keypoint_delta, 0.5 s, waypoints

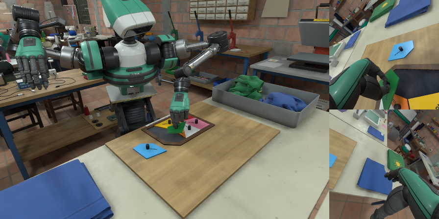R -406 197 650, 0 100 0, 38 0 -92, 96, tips 15 -12 123, 21 106 124, 4 106 125, -13 107 122, -28 104 102. L 33 437 734, 1 100 1, 21 -1 98, 2, tips 15 -34 124, 16 -58 125, 7 -45 63, -10 -42 56, -22 -42 51. Camera 511, -1 44 90, 100 3 0

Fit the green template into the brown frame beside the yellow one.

R500500500 L431507547507500489487500513t501491497i502509497m500500500r500500500l501501500
